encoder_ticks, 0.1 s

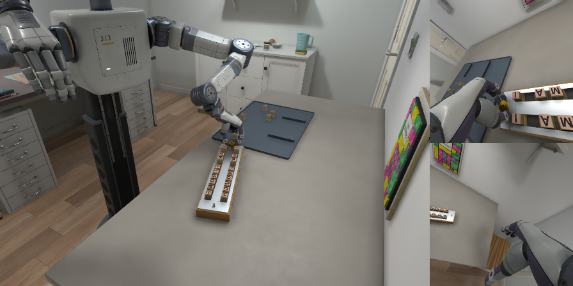R joints 98 74 -63 120 -97 93 -137, 469 -328 1261, 0 0 -100, 100 0 0, 96, tips 15 -12 123, 21 106 124, 4 106 125, -13 107 122, -28 104 102. L joints 74 40 -101 114 45 -104 137, 479 213 915, 0 0 -100, -51 -86 0, 21, tips 16 -30 124, 23 -66 125, 6 -65 125, -10 -40 66, -21 -39 59. Torso joints 772. Base. Camera 1046 -487 1434, -59 63 -50, 73 69 1
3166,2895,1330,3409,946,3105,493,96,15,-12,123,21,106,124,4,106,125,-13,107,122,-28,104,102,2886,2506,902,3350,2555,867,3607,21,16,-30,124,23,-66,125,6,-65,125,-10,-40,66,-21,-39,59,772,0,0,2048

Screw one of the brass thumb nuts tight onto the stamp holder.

3169,2892,1332,3408,947,3109,493,96,15,-12,123,21,106,124,4,106,125,-13,107,122,-28,104,102,2931,2595,827,3436,2433,1051,3373,4,16,-42,121,23,-60,124,6,-58,123,-10,-40,63,-21,-39,57,770,0,0,2048
